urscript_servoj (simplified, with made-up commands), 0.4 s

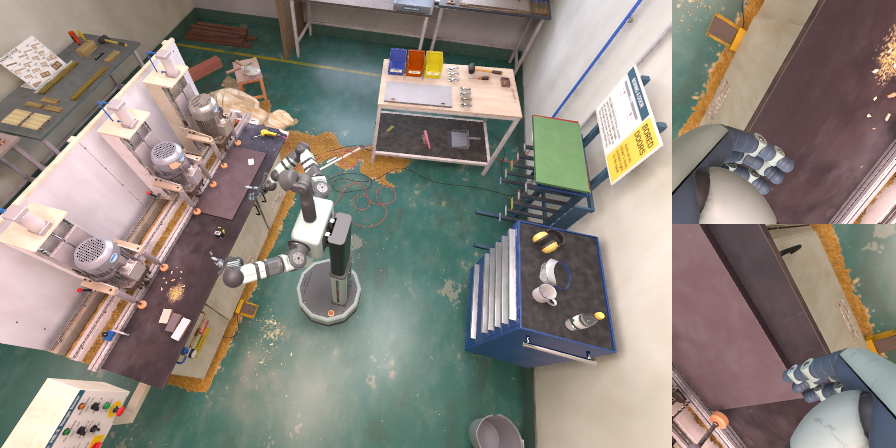R joints 109 57 47 116 17 34 119, 586 -235 202, 98 20 0, 0 1 -100, 81, tips 13 -11 103, 18 88 105, 3 90 105, -11 90 102. L joints 126 42 17 119 2 37 132, 571 258 195, 99 -13 -1, 1 -2 100, 50, tips 13 -8 105, 18 -71 105, 4 -71 105, -10 -71 102. Torso joints 822. Base. Camera -313 720 1803, 15 -47 -87, -96 -28 -2
right: servoj([1.9101, 0.9864, 0.8281, 2.0266, 0.2935, 0.6007, 2.0738])
right: rq_move(0)
right: set_thumb([0.013, -0.011, 0.103])
right: set_index([0.018, 0.088, 0.105])
right: set_middle([0.003, 0.090, 0.105])
right: set_ring([-0.011, 0.090, 0.102])
left: servoj([2.2072, 0.7291, 0.2955, 2.0804, 0.0417, 0.6487, 2.3072])
left: rq_move(95)
left: set_thumb([0.013, -0.008, 0.105])
left: set_index([0.018, -0.071, 0.105])
left: set_middle([0.004, -0.071, 0.105])
left: set_ring([-0.010, -0.071, 0.102])
set_torso([0.822])
set_base([0.000, 0.000, 0.0000])

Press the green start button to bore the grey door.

right: servoj([1.9102, 0.9875, 0.8277, 2.0267, 0.2927, 0.5999, 2.0726])
right: set_thumb([0.013, -0.010, 0.103])
right: set_index([0.018, 0.089, 0.104])
right: set_middle([0.003, 0.089, 0.105])
left: servoj([2.2073, 0.7284, 0.2961, 2.0811, 0.0427, 0.6497, 2.3083])
left: rq_move(94)
left: set_thumb([0.012, -0.007, 0.105])
left: set_ring([-0.010, -0.072, 0.102])
set_base([0.003, 0.124, 0.0066])
